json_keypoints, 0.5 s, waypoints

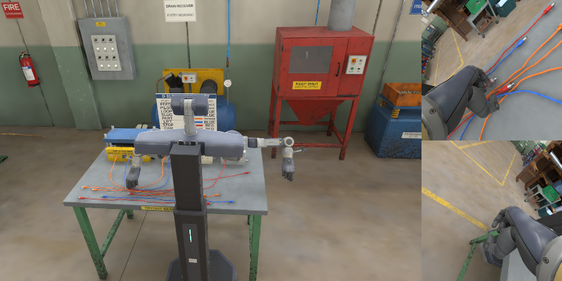R 278 -574 77, 0 -3 -100, -100 -1 0, 9, tips 17 30 106, 18 64 107, 6 43 74, -10 40 66, -22 39 59. L 183 449 31, 1 3 -100, 98 -18 0, 9, tips 18 -30 106, 18 -64 108, 6 -43 74, -10 -40 67, -21 -39 60. Base. Camera -1208 -265 1232, 85 11 -51, 11 -99 -3
{"right": {"points": [277.9, -570.8, 196.7, 292.1, -573.6, 76.7, 263.3, -574.0, 76.7], "thumb": [17.3, 29.7, 106.1], "index": [17.9, 63.9, 107.5], "middle": [6.1, 43.3, 73.8], "ring": [-10.0, 39.8, 66.3], "little": [-21.7, 38.8, 59.5]}, "left": {"points": [182.1, 445.6, 150.7, 197.0, 446.8, 30.8, 168.6, 452.0, 30.8], "thumb": [17.7, -29.7, 106.4], "index": [17.8, -63.9, 107.7], "middle": [6.4, -43.2, 74.2], "ring": [-10.0, -40.4, 66.6], "little": [-21.0, -39.4, 59.8]}, "base": [0.0, 0.0, 0.000]}

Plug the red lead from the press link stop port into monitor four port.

{"right": {"points": [278.1, -570.8, 196.9, 292.4, -573.6, 76.9, 263.4, -574.0, 76.9], "thumb": [16.6, 30.3, 106.4], "index": [17.9, 63.2, 107.9], "middle": [6.1, 43.6, 73.3], "ring": [-10.1, 39.7, 66.3], "little": [-21.4, 38.8, 59.5]}, "left": {"points": [183.7, 395.5, 150.0, 196.0, 397.1, 30.0, 171.9, 400.0, 30.1], "thumb": [17.7, -32.7, 105.4], "index": [17.8, -61.4, 106.6], "middle": [6.3, -43.2, 73.3], "ring": [-9.9, -40.4, 65.0], "little": [-20.8, -39.4, 58.8]}, "base": [0.1, 0.0, 0.000]}
